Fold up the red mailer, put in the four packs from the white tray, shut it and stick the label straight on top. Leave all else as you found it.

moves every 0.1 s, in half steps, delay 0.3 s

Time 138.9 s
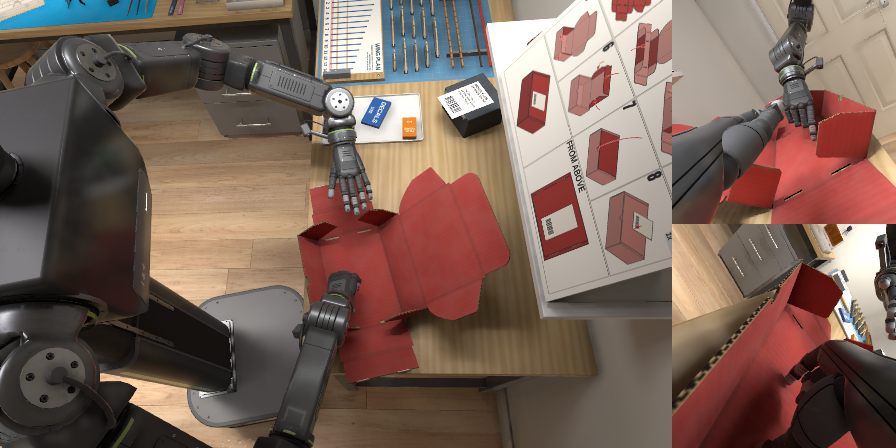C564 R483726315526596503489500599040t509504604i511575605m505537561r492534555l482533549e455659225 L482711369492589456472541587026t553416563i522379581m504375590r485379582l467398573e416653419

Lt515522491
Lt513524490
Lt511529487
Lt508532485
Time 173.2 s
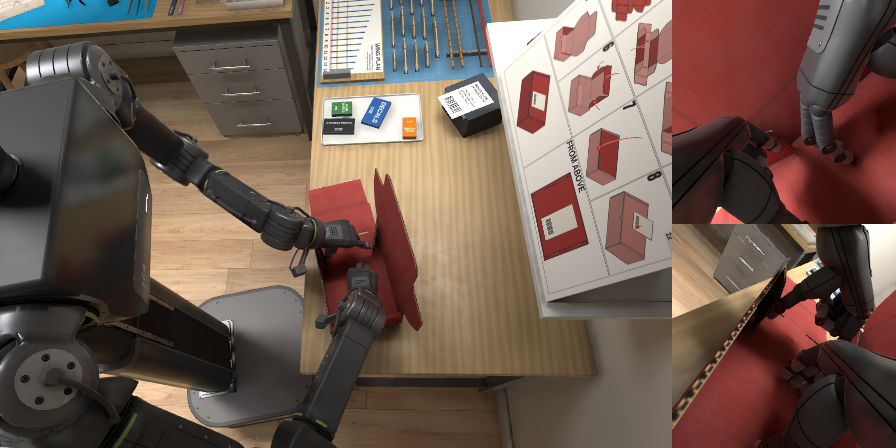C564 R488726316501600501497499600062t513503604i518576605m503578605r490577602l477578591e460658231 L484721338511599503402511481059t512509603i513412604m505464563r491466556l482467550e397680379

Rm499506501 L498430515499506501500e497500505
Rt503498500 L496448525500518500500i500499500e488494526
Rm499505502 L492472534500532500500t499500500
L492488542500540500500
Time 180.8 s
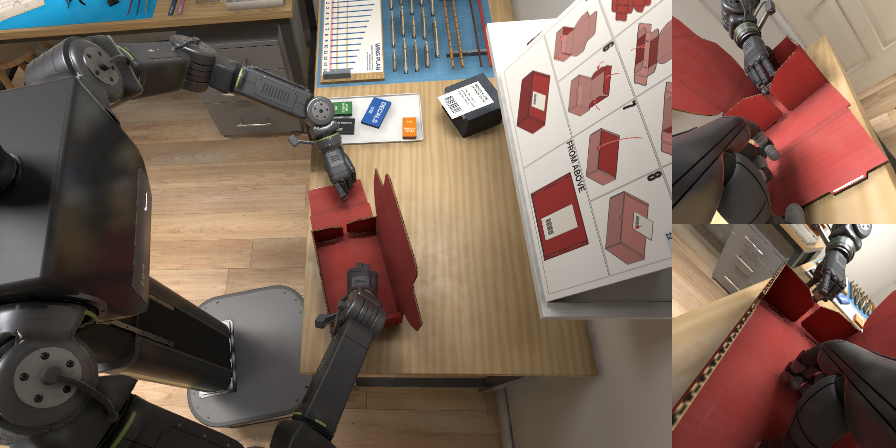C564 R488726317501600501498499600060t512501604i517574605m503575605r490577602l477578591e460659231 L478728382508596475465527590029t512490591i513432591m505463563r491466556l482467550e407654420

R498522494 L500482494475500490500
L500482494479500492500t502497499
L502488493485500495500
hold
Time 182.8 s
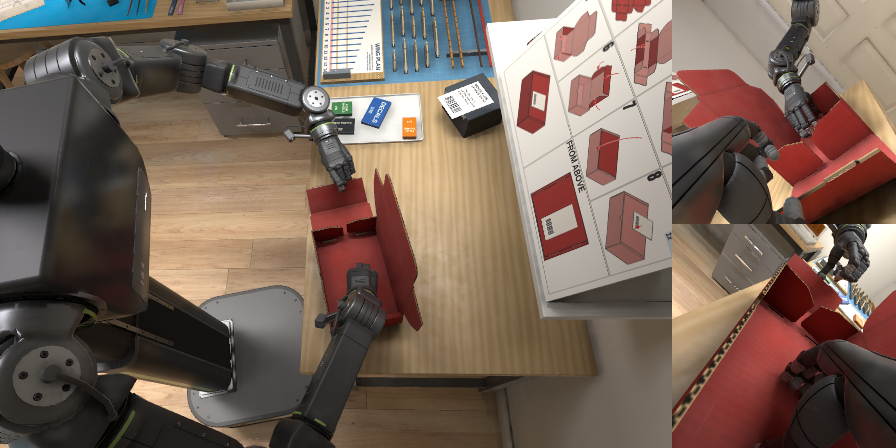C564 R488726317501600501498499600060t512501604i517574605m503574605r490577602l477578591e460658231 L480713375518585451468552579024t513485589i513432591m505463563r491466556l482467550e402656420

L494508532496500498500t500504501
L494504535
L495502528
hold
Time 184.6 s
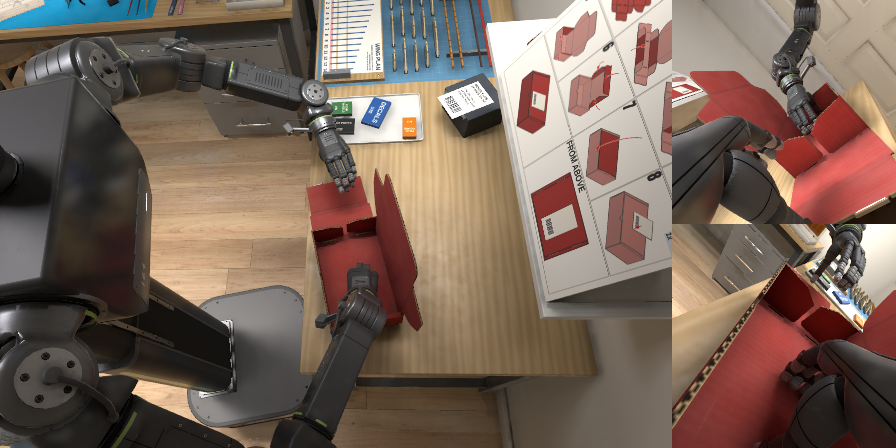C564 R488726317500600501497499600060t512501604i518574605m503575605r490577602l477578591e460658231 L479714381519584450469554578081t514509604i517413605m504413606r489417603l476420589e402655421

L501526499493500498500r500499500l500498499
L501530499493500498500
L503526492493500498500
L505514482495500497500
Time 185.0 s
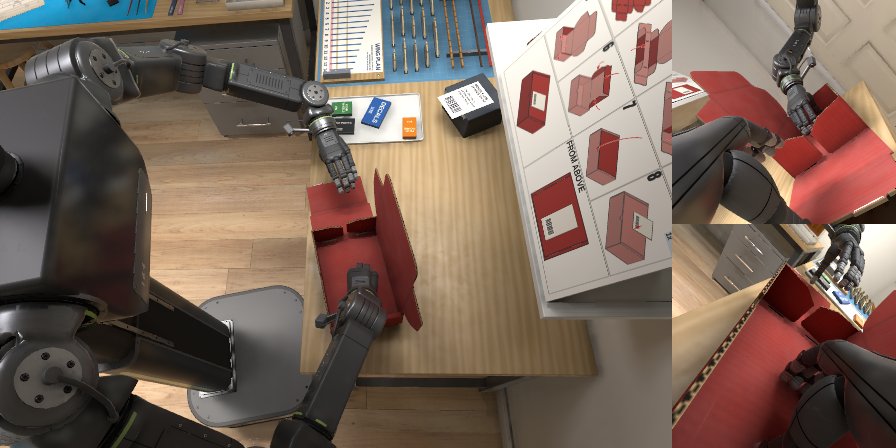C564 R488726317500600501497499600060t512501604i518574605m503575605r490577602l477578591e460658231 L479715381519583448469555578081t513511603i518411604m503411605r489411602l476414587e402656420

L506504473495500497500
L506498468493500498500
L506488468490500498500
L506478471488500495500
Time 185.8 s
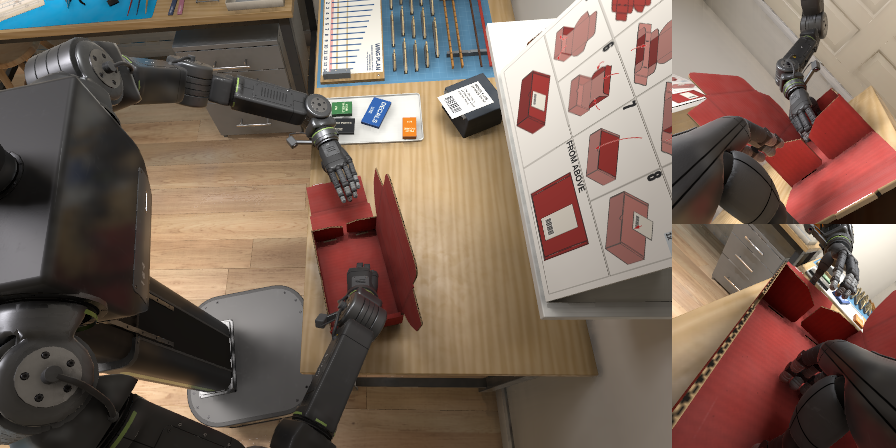C564 R488726317501600501497499600060t512501604i518574605m503574605r490577602l477578591e460658231 L480717375522577440471563572081t512515602i518411604m503411605r489410602l476413586e404661414

L509448462507500502500
L511448455511500504500
L512450447512500505500
L513454443514500507500
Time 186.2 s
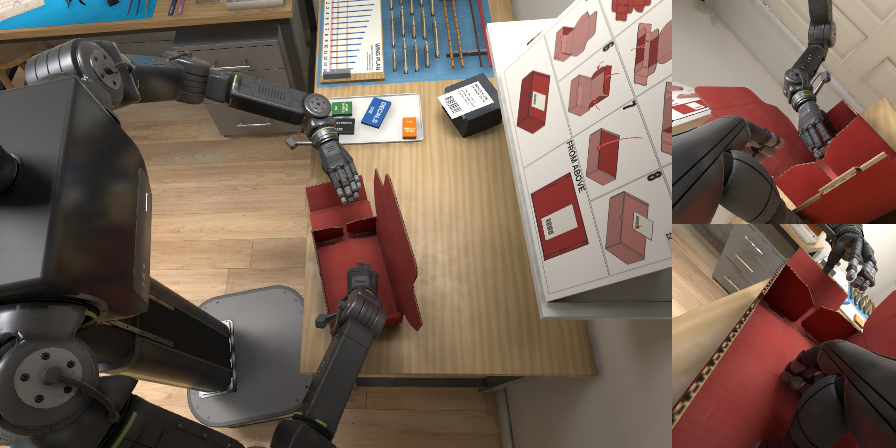C564 R488726317500600501497499600060t512501604i518574605m503574605r490577602l477578591e460658231 L481710370523575438472566570081t513510603i518411604m503411605r489410602l476413586e402659417

L515462439514500507500
L517468434515500505500t500499501e533480511
L517474432512500505500e539484505
L516480430511500504500
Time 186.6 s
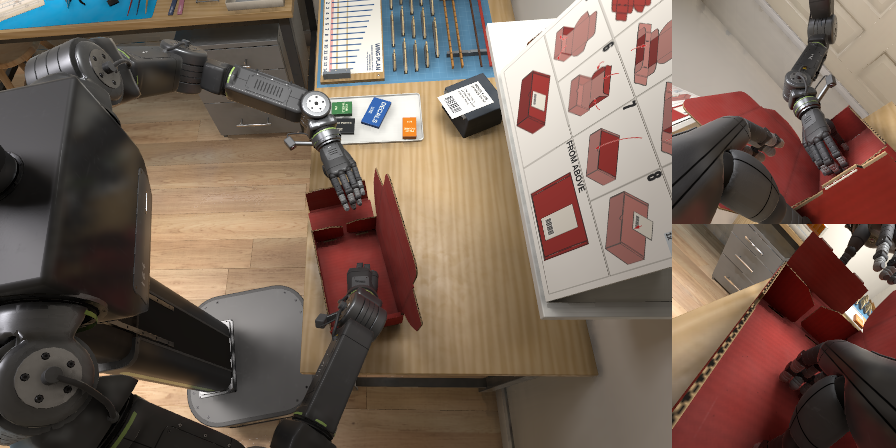C564 R488726317500600501497499600060t512501604i518574605m503574605r490577602l477578591e460658231 L483701362520581445470559575081t512510603i518411604m503411605r489410602l476413586e403655420

L510482460508500503500
L499480511
L489482563504500502500
L481488594
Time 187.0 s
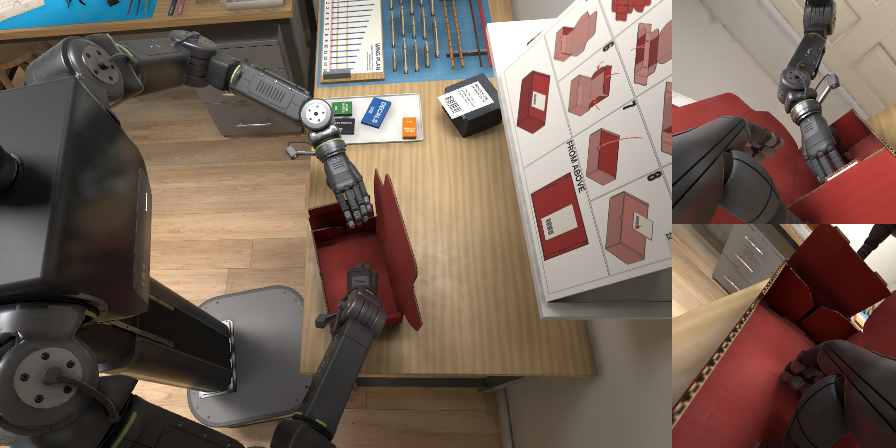C564 R488726317500600501497499600060t512501604i518574605m503574605r490577602l477578591e460658231 L486696350518586452468551580081t513511603i518411604m503411605r489410602l476413586e409652421

L479496609504500502500t501498501
L478506618
L475514623504500502500t501500500e466466525
L474522624504502502500t500501500e473468521
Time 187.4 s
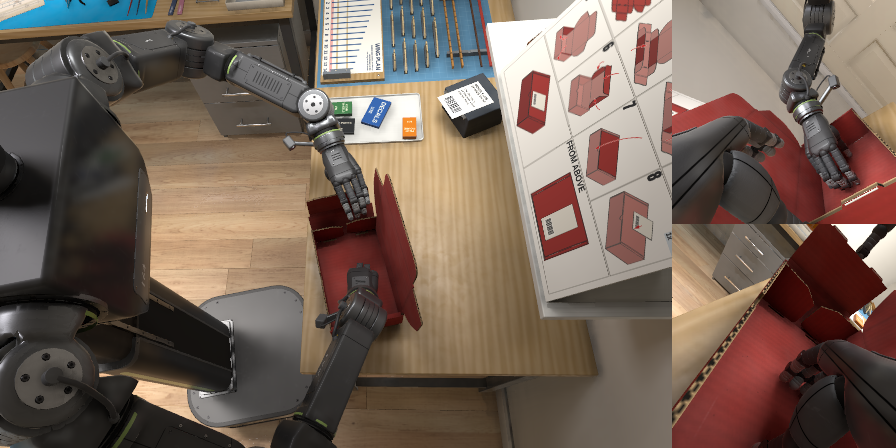C564 R488726317500600501497499600060t512501604i518574605m503575605r490577602l477578591e460658231 L484693357517588455467548581081t512510603i518411604m503411605r489410602l476413586e407648425

L470536614504504502500t499502499
L466556591504508502500
L459576565504514502500
L456588544504516502500
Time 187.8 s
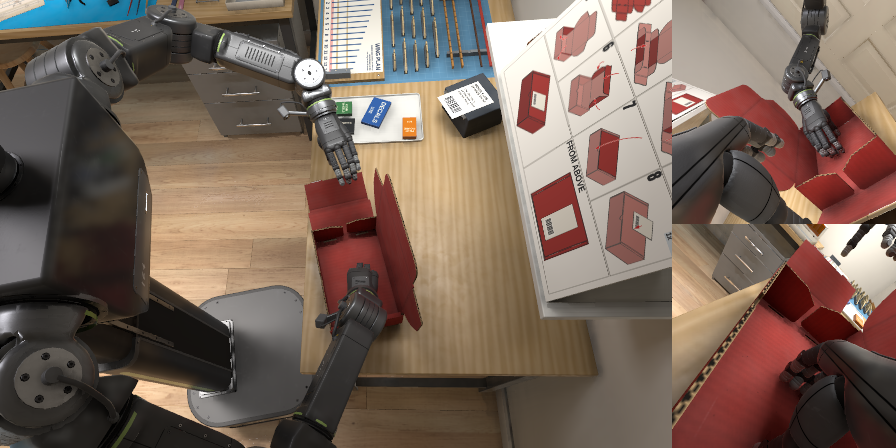C564 R488726317500600501497499600060t512501604i518574605m503575605r490577602l477578591e460658231 L480695379516589457467546582081t513509604i518411604m503411605r489410602l476413586e400642430

L464576529504514502500
L478546514
hold
L497506500
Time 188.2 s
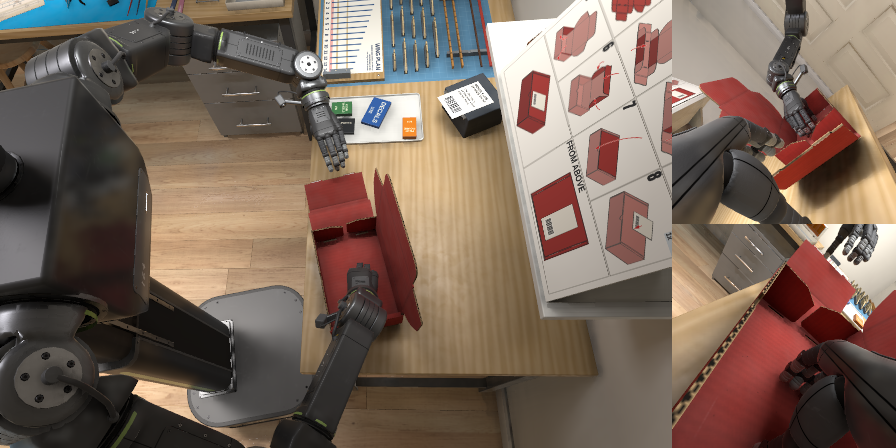C564 R488726317500600501497499600060t512501604i518574605m503575605r490577602l477578591e460658231 L473707393513589457473545585081t512511603i518411604m503411605r489410602l476413586e399645428

hold
hold
hold
L504506489t500495502i500503501m500503500r500503500l500502501
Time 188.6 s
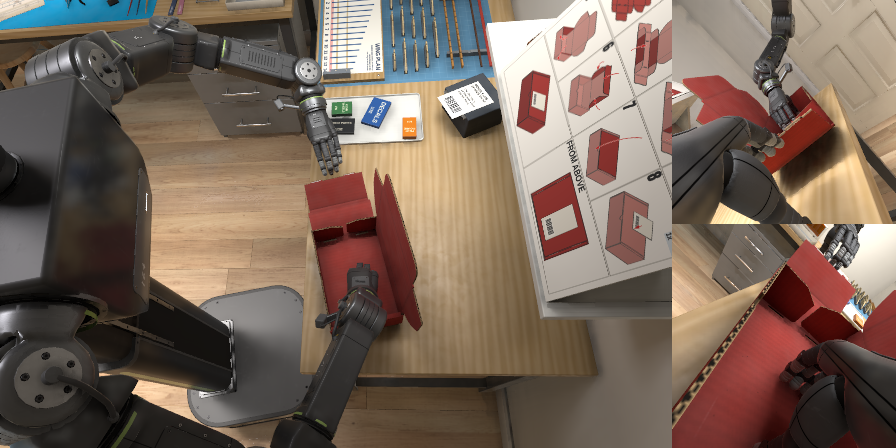C564 R488726317500600501497499600060t512501604i518574605m503575605r490577602l477578591e460658231 L470713394511590458475544587081t512511603i518411604m503411605r489410602l476413586e400647427

L506512479t500490502i500508501m500508500r500509500l500506503
L506516471t500488501i500512501m500512500r500511500l500508504
L508516466497500500500t500497501i500502501m500501500r500506500l500504502
L508512455489500496500t500488501i499506501m500503500r500505500l501504502
L511504443479500494500t500499499i500502499m500504500l501500500e510528478
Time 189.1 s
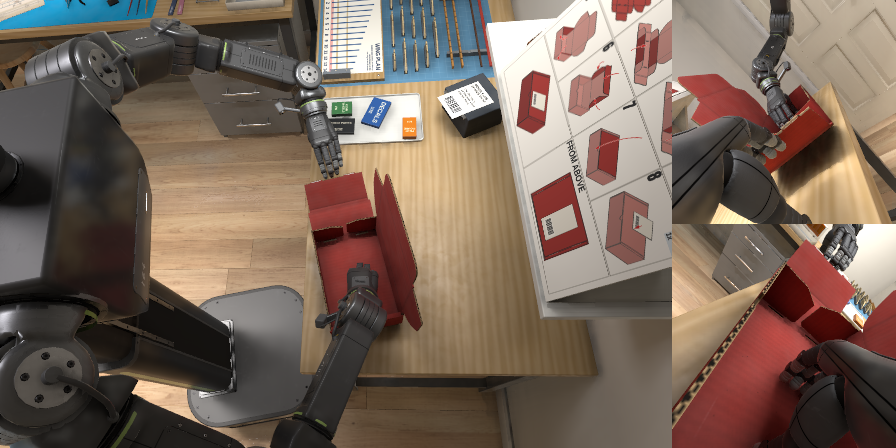C564 R488726317500600501497499600060t512501604i518574605m503575605r490577602l477578591e460658231 L470714392511590458475543587074t513503605i518417606m503416605r489416602l476417588e400648426

L514494431471500491500t500501499i500500499m500505500l500502501e509532474
L516488424466500492500t500504499i500499499
L516482422466500492500t500494500i500503500m500503500
L516480422469500492500t501481499i500510500m500505499
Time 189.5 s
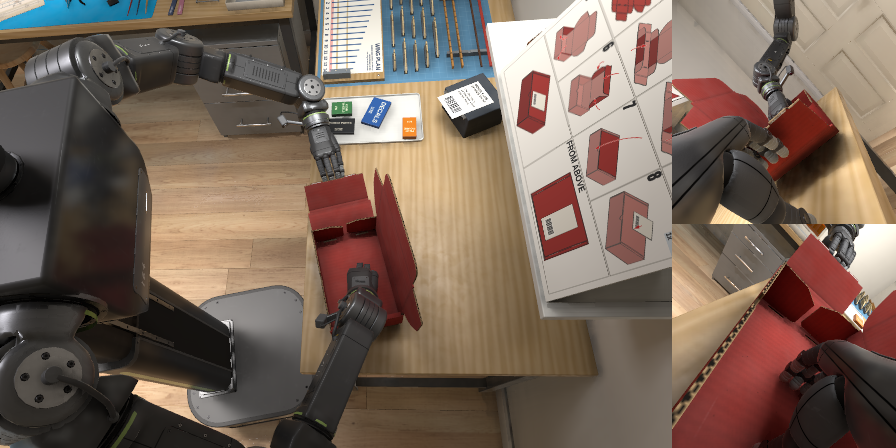C564 R488726317500600501497499600060t512501604i518574605m503575605r490577602l477578591e460658231 L472716384512586451477551583060t513496605i518424606m503422605r490423602l477420590e401652423

L516484422478498493500t501473497i500514500m500507499
L516490424486498496500t500507499i500497499m500497500
L516496427i500492500e508516482
L514498431503500500500
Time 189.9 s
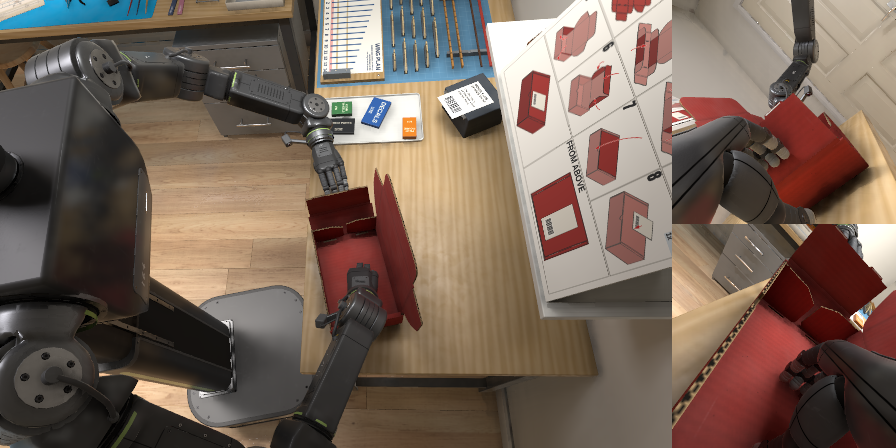C564 R488726317500600501497499600060t512501604i518574605m503575605r490577602l477578591e460658231 L475712370517574435480567571046t513486605i518429606m503428605r490423602l476422591e403658417

L513502436510500502500i500494500
L514506440515500502500i500496499
L512510444525500507500i500496499
L511512453532500509500i500501500
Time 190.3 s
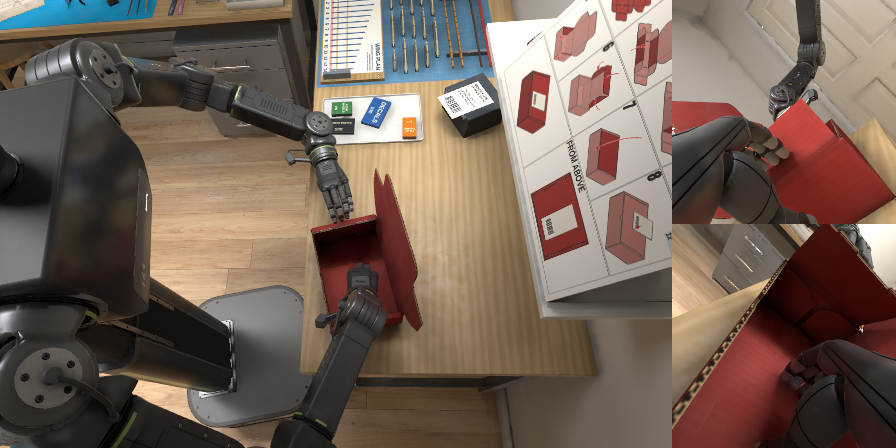C564 R488726317500600501497499600060t512501604i518574605m503575605r490577602l477578591e460659231 L477711357518572433480569569059t513496604i518425606m503424605r490423602l476422591e404662414

L508508469527500506500
hold
hold
L500502500501500501500m500501501
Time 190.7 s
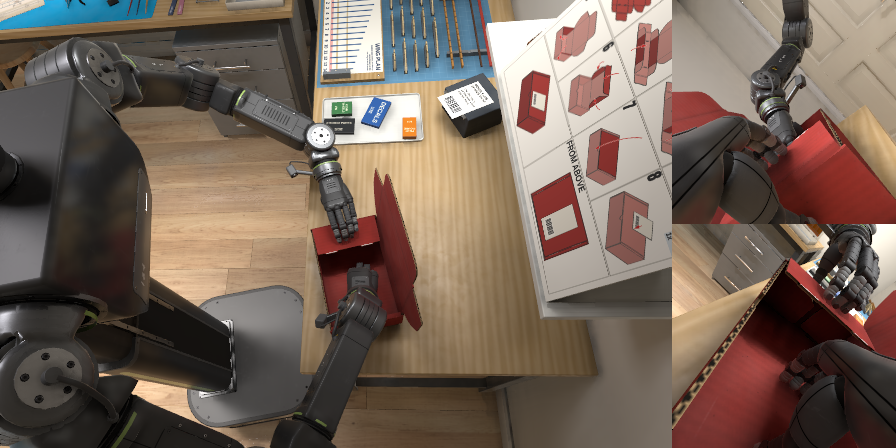C564 R488726317500600501497499600060t512501604i518574605m503575605r490577602l477578591e460659231 L479713348514582444477557579063t513498604i518422605m503423605r490423602l476422591e407661413

hold
hold
Lm500502500
L501502499503500500500t500495500i500504500m500500499r500503500l501504501
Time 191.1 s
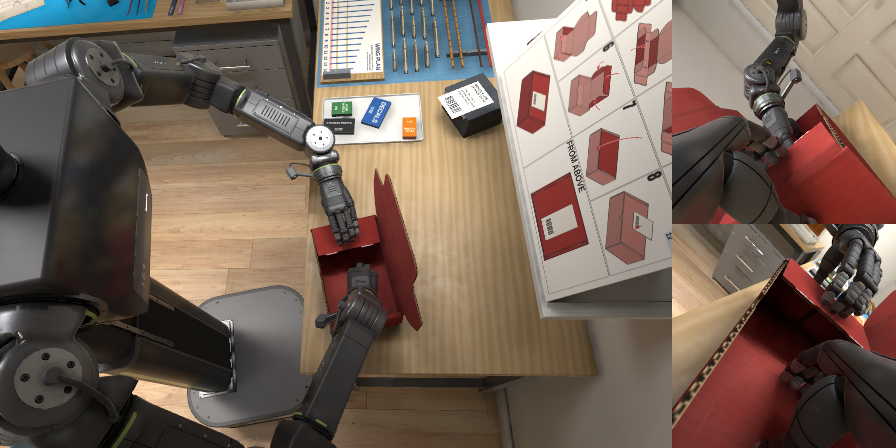C564 R488726317501600501497499600060t512501604i518574605m503575605r490577602l477578591e460659231 L479713347514584447477554581062t513498604i518423605m503423605r490423602l476422591e408660414

L502506496511500504500t500493500i500505500r500504500l501505501
L503510495518502505500i500501500r500504500l500505501
L503512495522502507500i500502500m500501500r500504500
L502514496522500507500t500492500i500505500m500503500
L502512496524500506500t500492500i500506500m500504500r500501500l500501500
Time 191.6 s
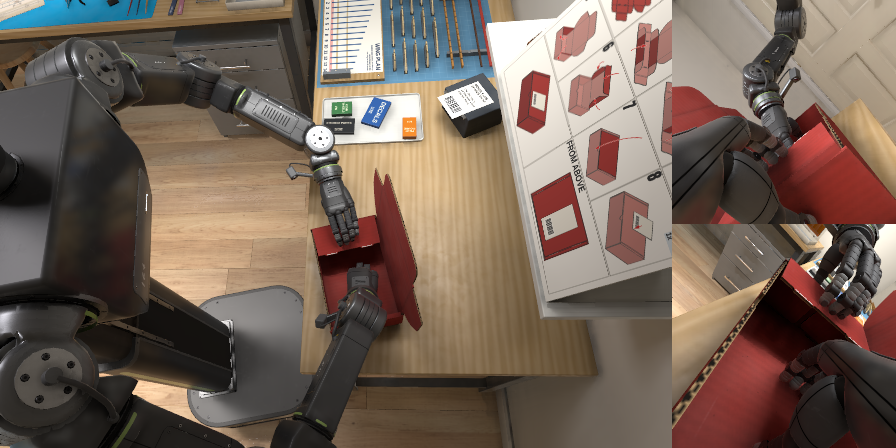C564 R488726317501600501497499600060t512501604i518574605m503575605r490577602l477578591e460659231 L479714347513585449477552582059t513495604i518425605m503423605r490426602l477426592e408660415

L501512499524500506500t501492500i500506500m500504500r500501500l500502500
L501514499521500506500t501492500i500505500m500503500r500501500l500502500e524482509
L500516500519500507500i500505500m500503500l500502500
L500516500518500505500t501493500i500505500m500503500l500502500
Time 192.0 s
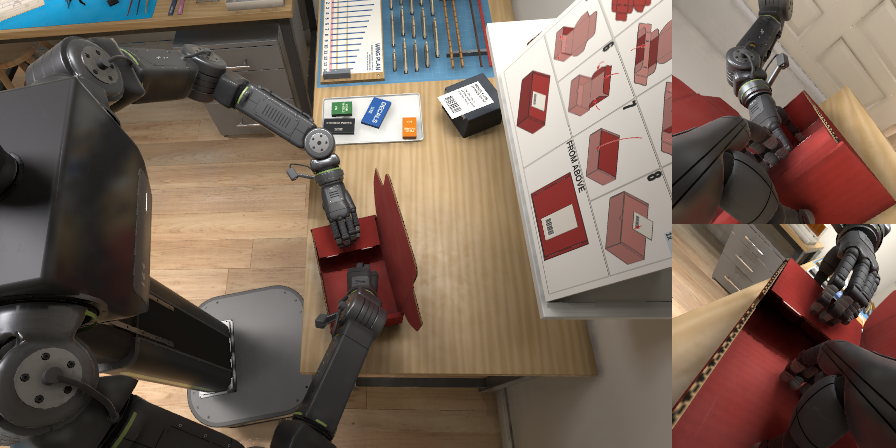C564 R488726317501600501497499600060t512501604i518574605m503575605r490577602l477578591e460659231 L479716347509592461475540588052t512491604i517428605m503425605r490429602l477428592e412657417

L500516500518502505500i500505500r500501500l500503500
L499516501517502507500t500494499m500503500
L499516501515504508500t500494499i500504500l500503500
L497514503512504508500t500494499i500504500m500503500r500501500
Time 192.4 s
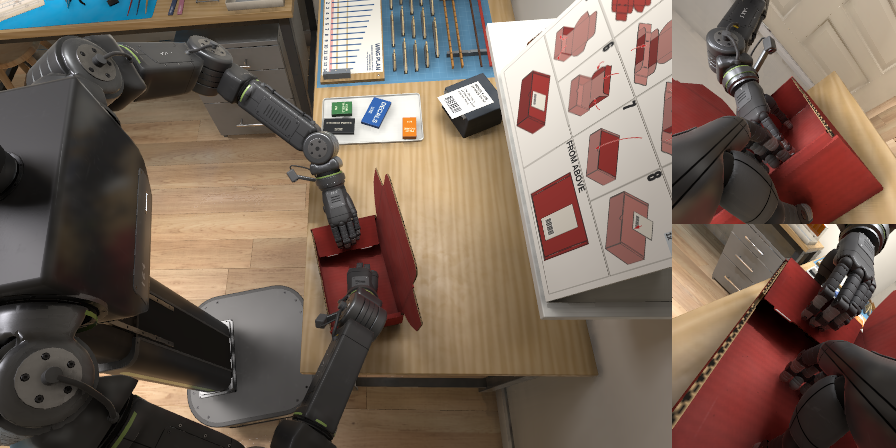C564 R488726317500600501497499600060t512501604i518574605m503575605r490577602l477578591e460659231 L479718348506596473474527593044t513487604i517431605m503429605r490429602l477431592e416654418

L496512504509504508500t501494500i500505500m500503500l500502500
L497510505508504506500t501493499i500506499m500503500r500501500l500502500
L497510505508504506500t501492499i500507499m500503500r500502500l500502500
L497510505508504506500t501491499i500508499m500504500l500503500
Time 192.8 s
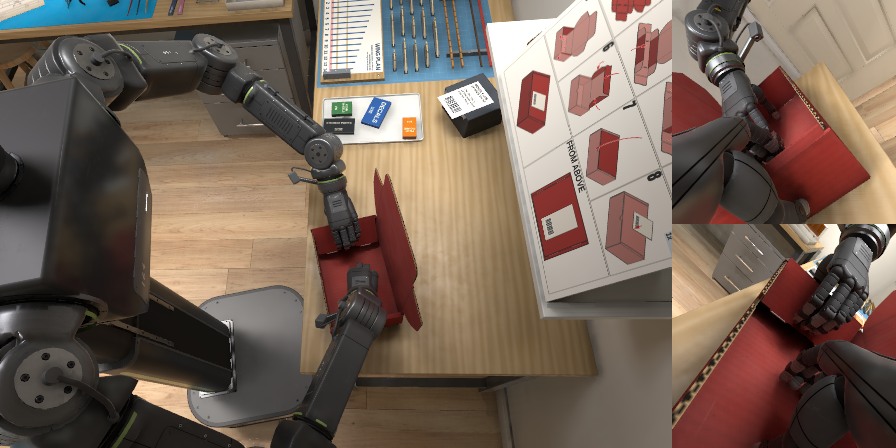C564 R488726317500600501497499600060t512501604i518574605m503575605r490577602l477578591e460659231 L479721349502598483475517595037t513482604i517434605m503432605r490430602l477435592e419653417

L495510507508504506500t500492499i500508499r500502500
L495506507507504507500t500492498i500508499m500504500r500502500l500503500
L495506507508504506500t501491497i500510498m500505499r500502500l500503500
Lt501491498i500512498m500506499r500502500l500503500
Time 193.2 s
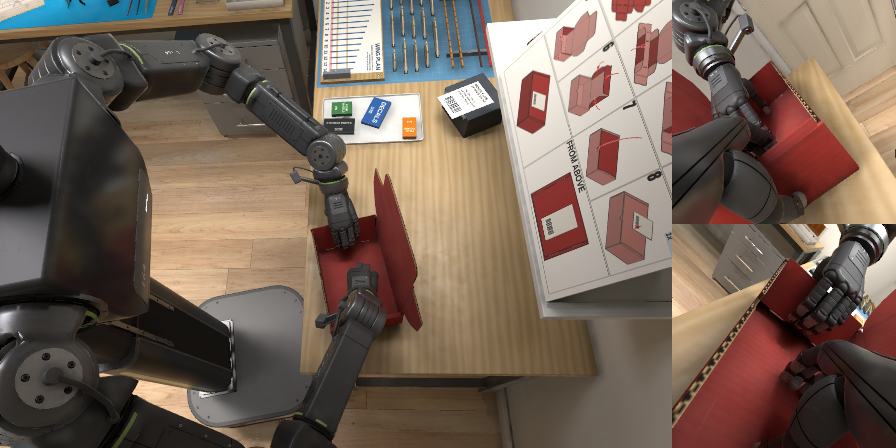C564 R488726317500600501497499600060t512501604i518574605m503575605r490577602l477578591e460659231 L478723350497599488476512597026t513476603i517439605m503436605r490432602l477437592e421653417

Lt501491498i500513498r500503499
Lt501491498i500513497m500506499l501503500
Lt501489496i500514496m500506498r500503500
Lt502487495i500515495m501507498r500502500
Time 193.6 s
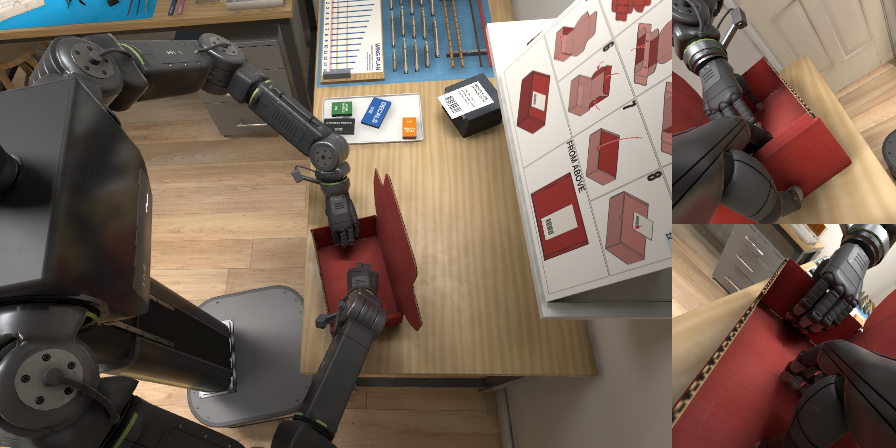C564 R489726317500600501497499600060t513502604i518575605m503575605r490577602l477578591e460658231 L477723351494599492478507597019t513471602i517440605m503439605r490434602l476441592e422653416

Lt502486495i500515496r500502500l500502499
Lt502486495i500515496r500503500
Lt502485494i500515495m500506498
Lt502483493i500516495m500507498r500503500
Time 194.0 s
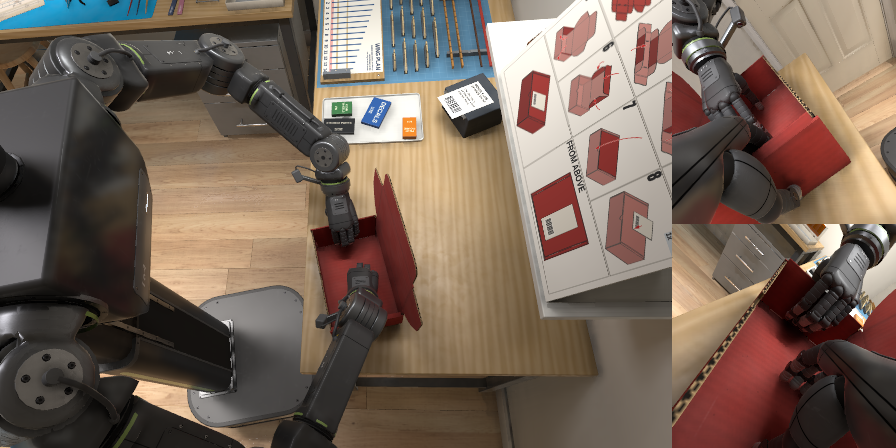C564 R489726317500600501497499600060t513502604i518575605m503575605r490577602l477578591e460658231 L477723351494599492478506597016t513470602i517442605m503441605r490438602l477442592e422653416

hold
Lt503482492i500517494m500507498r500503500
Lt503480492i500518494m500507498
Lt503479491m500508497r500503499l500502500
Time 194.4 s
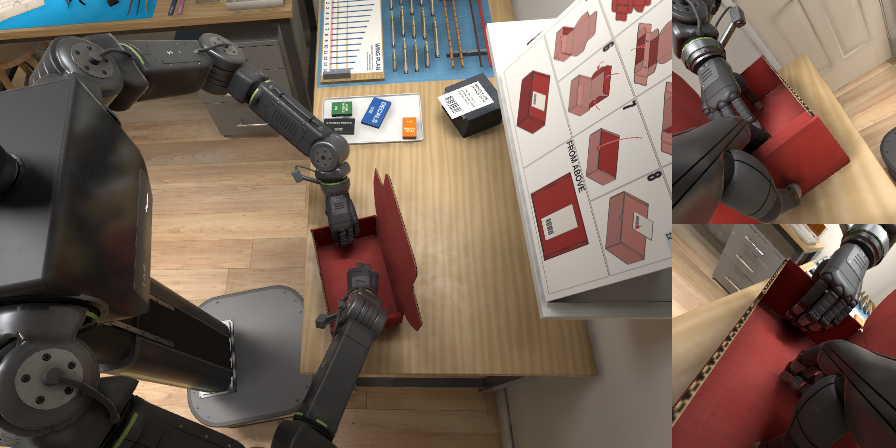C564 R489726317500600501497499600060t513502604i518574605m503575605r490577602l477578591e460658231 L477724351494599492478506597014t513469602i517444605m504442604r490441602l477443591e422653416

Lt503478490i501519493m500508497r500504499
Lt503477489i500520492m500509497
Lt504477489i500520492l500502500
Lt504476488i499520492m501509497
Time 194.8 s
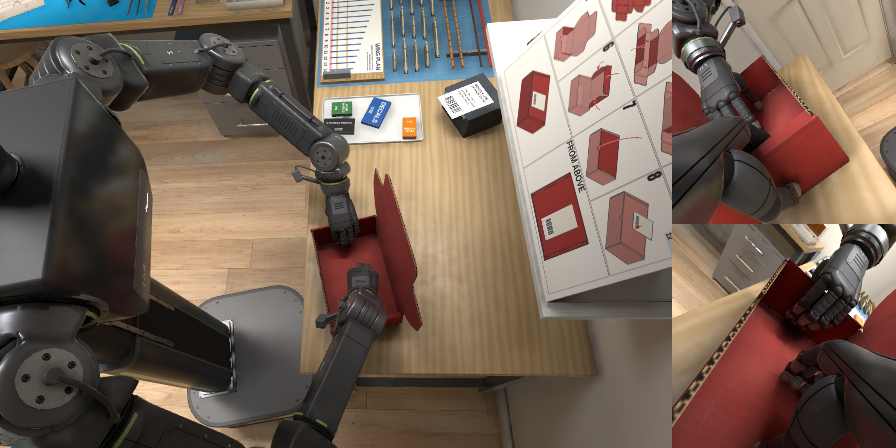C564 R489726317500600501497499600060t513502604i518574605m503575605r490577602l477578591e460658231 L477724351493599492478506597011t513468602i516445605m503444604r490443602l477444591e422652416

Lt504475487i500521491r500503499l500502500
Lt504473486m501510496l500502500
hold
Lt505472485i502522491r500503500l500503500
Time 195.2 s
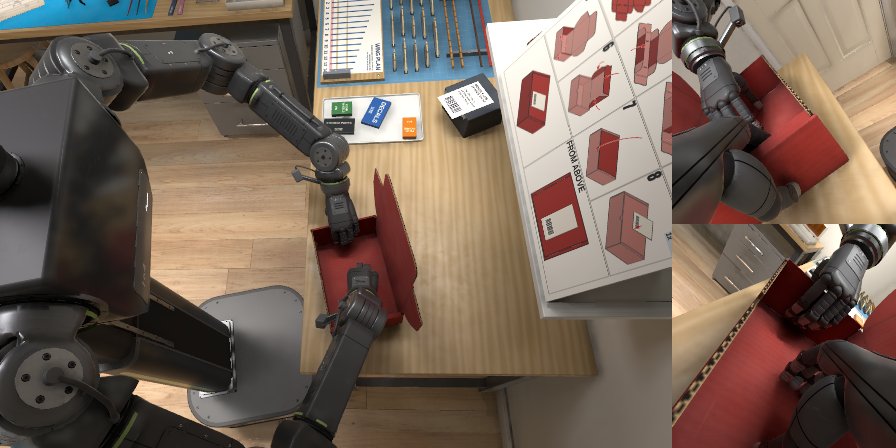C564 R489726317500600501497499600060t513501604i518574605m503575605r490577602l477578591e460658231 L477724351493599492478506597009t512468602i517446605m503445604r490444601l476445592e422652416

L499500499499500501500t505473485i502519492
L500500500492504509500t505478489i503516494m500507497
L500500500485508519500t504482492i503514495m500506497l501503500
L499502501478510527500t503486495i500512496m500505498
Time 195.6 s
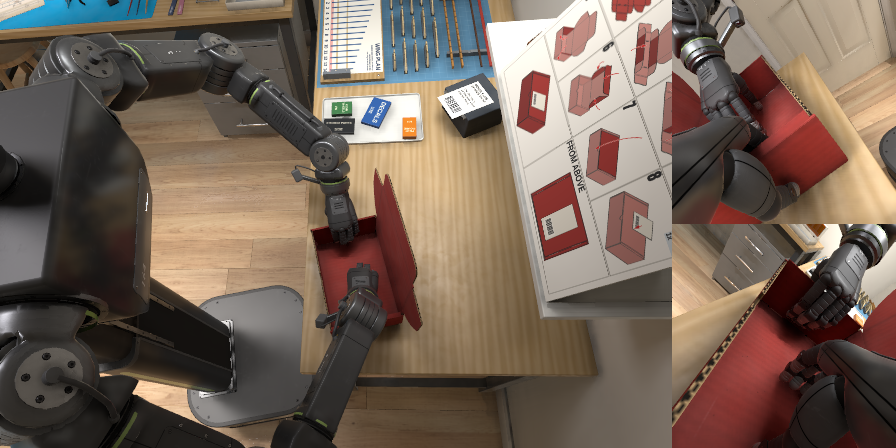C564 R489726317500600501497499600060t513501604i518574605m503575605r490577602l477578591e460658231 L477724351493599492478506597008t512467602i514447604m504446604r489445601l476446592e422652417

L497502503477510531500t502488496m500504499
L497504503480508526500t503489496m500503499
L496508501486506518500t503490497i500512496r500501500l500501499
L496514501i500511496
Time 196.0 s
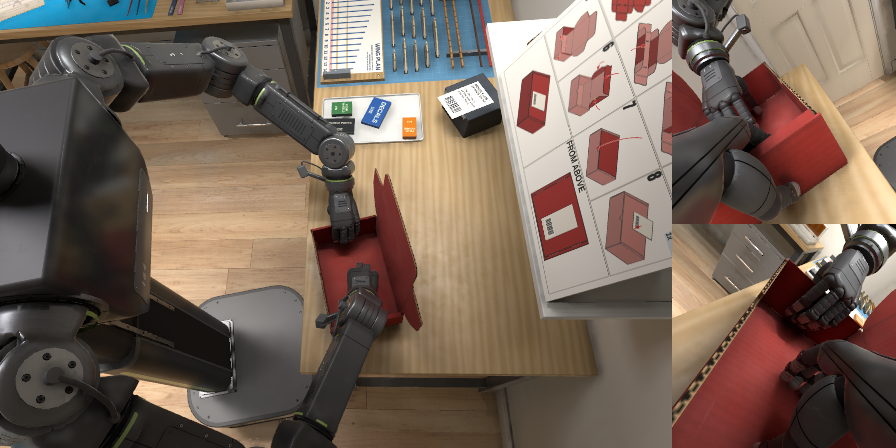C564 R489726317500600501497499600060t513501604i518574605m503575605r490577602l477578591e460658231 L477724351484598486482511598008t512468602i518447605m503446604r489446602l476447592e424654414

L496518501m500502499
L496522501t504490497i500510497r500501500
L496526501t502488496i499507498m500501500l501500500
L494530500
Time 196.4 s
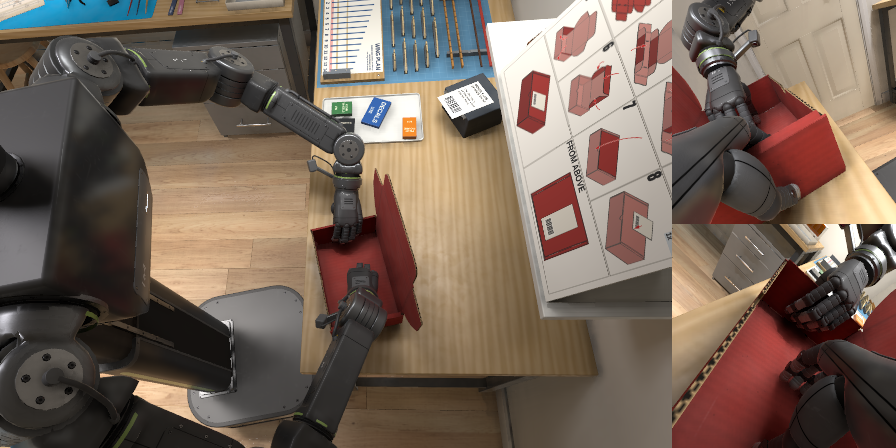C564 R488726317500600501497499600060t512502604i518575605m503575605r490577602l477578591e460658231 L477723351473594478484519597009t511469603i518447605m503447604r489447602l476448591e427656410

L494532500r500501500
Lt501489496
L494528500
Lr500501500
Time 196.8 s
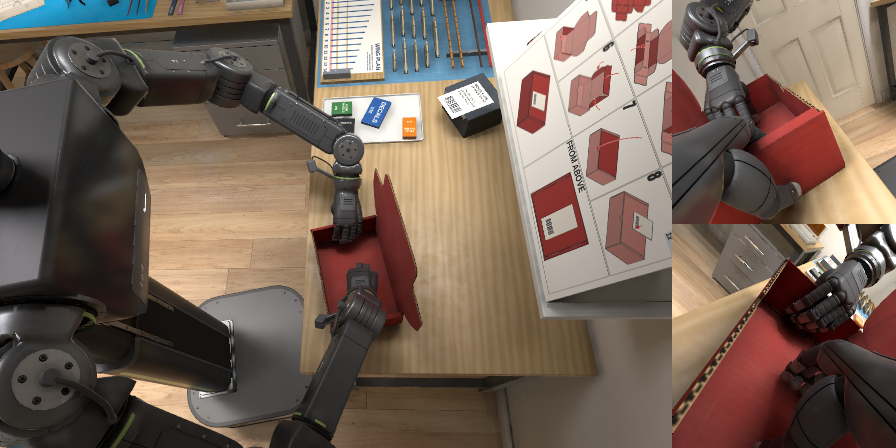C564 R488726317501600501498499600060t512502604i517575605m503575605r490577602l477578591e460658231 L477724352475594478485519597006t513468603i517450604m503448604r489448602l476448591e427656410

Lt501490496
hold
Li500504499r500501500
hold
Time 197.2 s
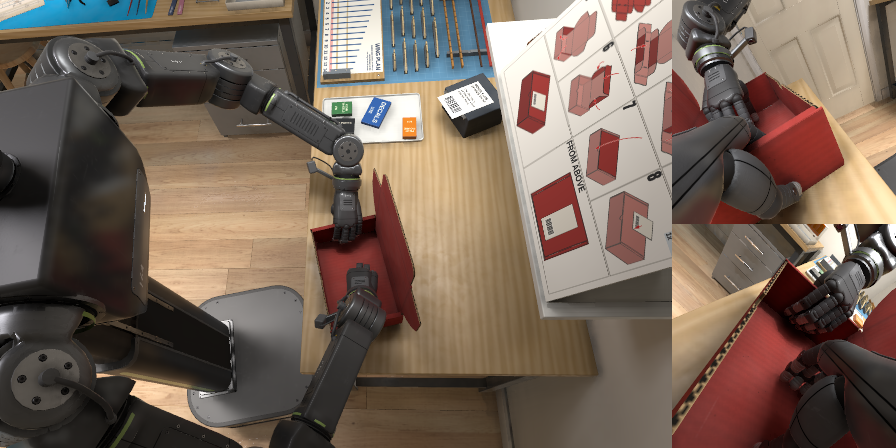C564 R488726317501600501498499600060t512502604i517575605m503575605r490577602l477578591e460659231 L477725352475594478485518597006t514468603i517450604m503448604r489449602l475448591e427656410

Lt500492497i500503499
L494520500t500497499i500501499l501500500
L494516500t500501500i500499500r500499500l500499500
L496512501t500501500m500498500r500498500
L496508501t500501500i500498500m500497500r500497500l500498500
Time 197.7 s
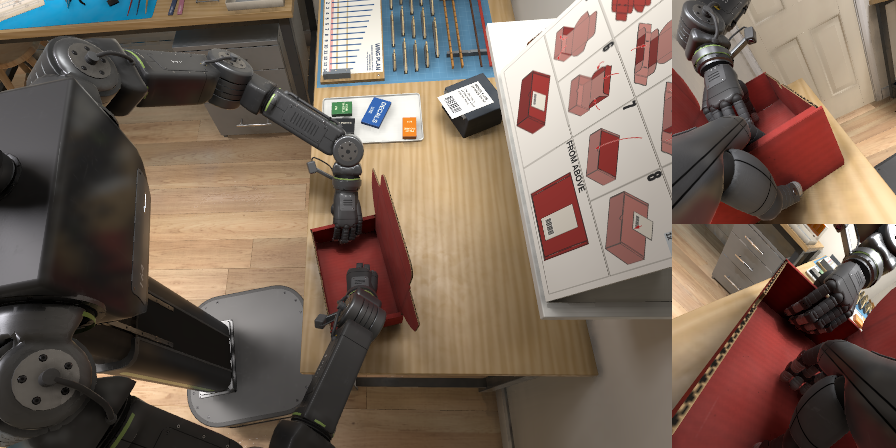C564 R488726317501600501498499600060t512502604i517575605m503575605r490577602l477578591e460659231 L477725351476595478486518597007t514468603i517450604m503448604r489450602l475448591e427656410

L497504503t500502500i500497500m500497500r500496500l500497500
R499520496 L497498503t500504500i500496500m500496500r500495500l501495500e505494503
R499500496 L500482500508494501500m500498500l502495500
R498472494 L504462499519490491500l502496500
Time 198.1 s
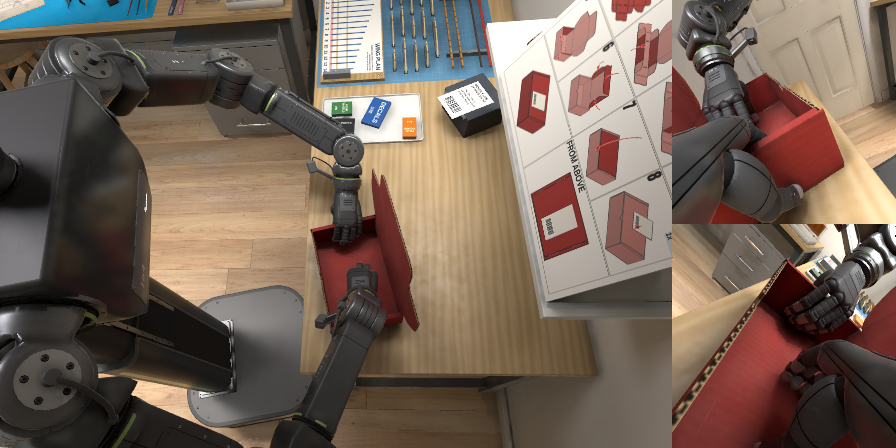C564 R488726317501600501498499600060t512502604i517575605m503575605r490577602l477578591e460659231 L477725351474594478485518597011t514471603i517448604m503446604r489448602l474447591e427656410

R495434488i500501500 L504438496524486482500t500503500i500499500r500498500l501496500
R491400478m500501500e513458457 L503420497521484476500t500504501i500498501m500499501r500498500l501498500
R488386471e513450451 L498416510517482474500t499504501i500497501
R488388468497500500500 L497418530517480477500t499504501m500498501
